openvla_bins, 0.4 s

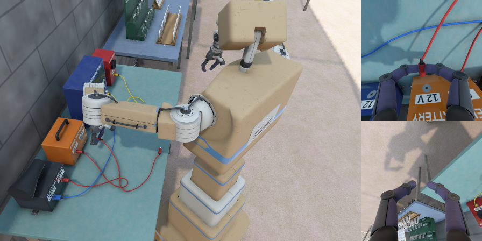R 153 -287 1478, -20 52 83, -88 28 -38, 23, tips 0 -20 146, 0 19 147. L -390 94 1257, -17 68 72, -24 68 -70, 6, tips 0 12 128, 0 -11 129. Base. Camera 1037, 8 -70 -71

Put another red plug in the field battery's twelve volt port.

128 128 128 128 128 128 46 128 128 128 128 128 128 107 129 133 130 116 115 0 128 128 128 128 128 128 128 128 128
